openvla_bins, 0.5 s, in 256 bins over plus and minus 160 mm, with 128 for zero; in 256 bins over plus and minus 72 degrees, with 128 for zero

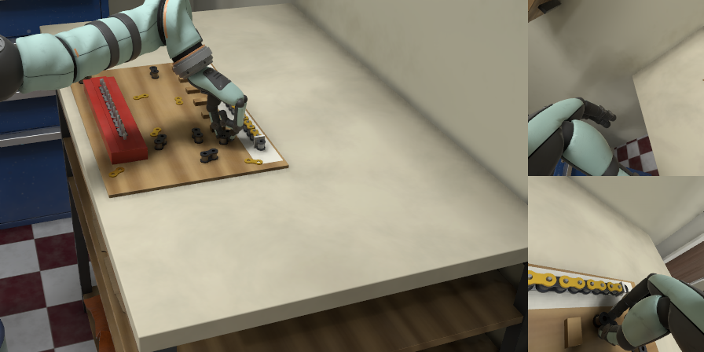R -61 -69 1181, -4 85 53, 90 26 -35, 1, tips 13 28 105, 14 47 106, 5 37 61. L -425 -565 1331, -4 84 53, -73 34 -60, 81, tips 13 10 103, 18 -89 104, 3 -90 105. Camera 1426, 4 -84 -54

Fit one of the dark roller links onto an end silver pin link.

79 107 99 129 101 111 0 128 128 128 128 128 128 128 128 127 128 128 128 128 128 128 255 128 128 128 128 128 128 128 128 128
